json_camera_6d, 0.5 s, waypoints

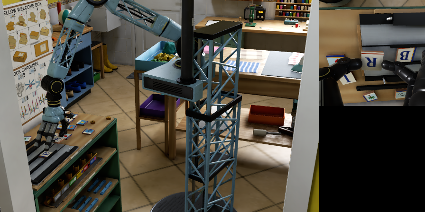R -497 160 1963, -1 93 36, -40 32 -86, 41, tips 0 -33 158, 30 117 163, 0 31 160, -30 117 164. Base. Camera 978, -1 -92 -40
{"arm": {"position": [-0.497, 0.160, 1.963], "rotation": [0.915, 0.156, -0.373, -0.404, 0.321, -0.857], "gripper": 0.041, "thumb": [0.000, -0.033, 0.158], "index": [0.030, 0.117, 0.163], "middle": [0.000, 0.031, 0.160], "ring": [-0.030, 0.117, 0.164]}, "base": [0.000, 0.000, 0.000]}

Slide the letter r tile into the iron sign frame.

{"arm": {"position": [-0.499, 0.161, 1.962], "rotation": [0.940, 0.128, -0.317, -0.342, 0.327, -0.881], "gripper": 0.038, "thumb": [0.000, -0.031, 0.158], "index": [0.030, 0.117, 0.163], "middle": [0.000, 0.030, 0.160], "ring": [-0.030, 0.117, 0.163]}, "base": [0.000, 0.000, 0.000]}
